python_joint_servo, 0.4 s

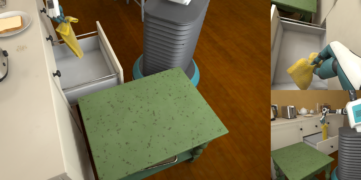R joints 20 78 70 -84 83 137, 429 -520 738, -35 1 -94, 85 43 -31, 0, tips 6 35 124, 19 47 124, 6 45 63, -10 43 56, -22 42 51. Torso joints 134. Camera 1096 311 1383, -53 -29 -80, -48 88 0
arm.servo_j([0.357, 1.362, 1.228, -1.458, 1.444, 2.398])
arm.gripper.move(0.000)
arm.move_thumb(0.006, 0.035, 0.124)
arm.move_index(0.019, 0.047, 0.124)
arm.move_middle(0.006, 0.045, 0.063)
arm.move_ring(-0.010, 0.043, 0.056)
arm.move_little(-0.022, 0.042, 0.051)
torso.move(0.134)

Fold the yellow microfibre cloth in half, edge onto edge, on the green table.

arm.servo_j([0.107, 1.438, 1.122, -1.351, 1.261, 2.388])
arm.move_thumb(0.016, 0.049, 0.120)
arm.move_index(0.020, 0.035, 0.119)
arm.move_middle(0.006, 0.044, 0.063)
arm.move_ring(-0.010, 0.042, 0.056)
